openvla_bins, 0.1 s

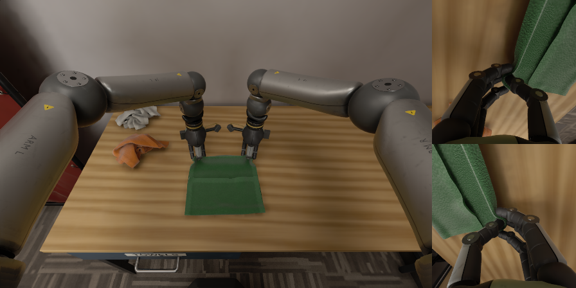R 131 41 769, -2 72 69, 21 -67 71, 0, tips 0 -8 145, 23 -4 144, 0 9 148, -23 -8 142. L -72 43 769, 2 72 70, 23 67 -70, 2, tips 0 11 145, 23 5 144, 0 -8 148, -23 5 143. Base. Head 0 49. Camera 1446, 0 -66 -75

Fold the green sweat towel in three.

128 128 128 128 128 128 0 128 128 128 128 128 128 128 128 128 128 128 128 128 128 128 128 128 128 0 128 128 128 128 128 128 128 128 128 128 128 128 128 128 128 128 128
